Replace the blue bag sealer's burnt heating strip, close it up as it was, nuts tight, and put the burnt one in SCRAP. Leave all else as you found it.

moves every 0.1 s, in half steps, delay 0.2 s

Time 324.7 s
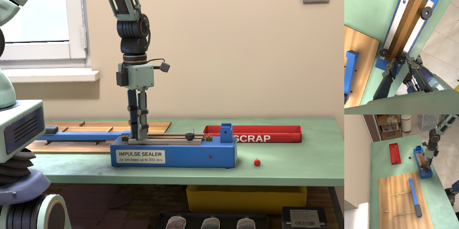C515 R472607624500600500557500418030e448466578

hold
hold
R500502500498544500500
R500502500498588500500
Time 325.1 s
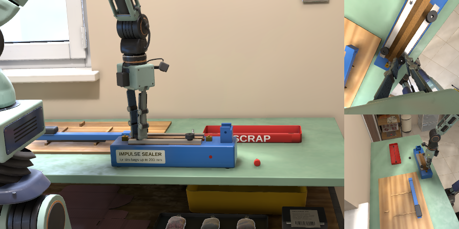C515 R472607624500600500561500420022e448466577

R500502500498604500500
R500502500498604500500
R500502500498604500500
R500502500498604500500
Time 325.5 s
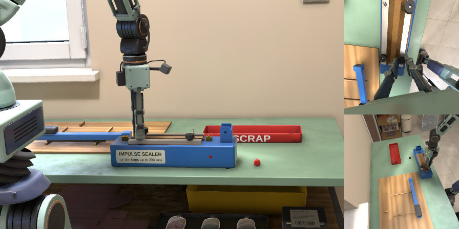C515 R472607623500600500504500400022e443465582

R500502500498606500500
R500502500498604502500e473500535
R500502500498604502500
R500502502498604500500
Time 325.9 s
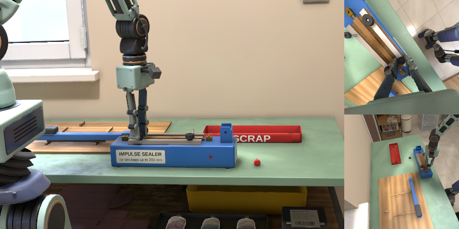C515 R472607623500600501432501427022e438464588

R500502502496604500500
R500502502498604502500
R500502502498602502500
R500502502498604500500
